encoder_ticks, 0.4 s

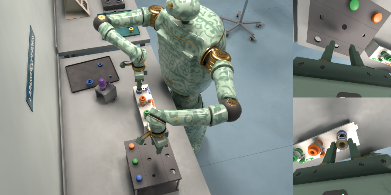R joints 105 21 -99 125 -119 98 -76, 344 -44 158, 0 0 -100, -51 -86 0, 32. L joints 110 56 -95 86 134 -116 -124, 538 362 231, 0 0 -100, -23 -97 0, 40. Torso joints 285. Base. Camera 920 810 1254, -38 -52 -76, -80 59 0
3246,2290,924,3469,692,3162,1183,32,3298,2681,969,3032,3572,731,637,40,285,0,0,2048

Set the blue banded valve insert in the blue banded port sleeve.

3225,2287,902,3462,668,3144,1191,29,3298,2681,970,3032,3572,731,637,40,285,0,0,2048
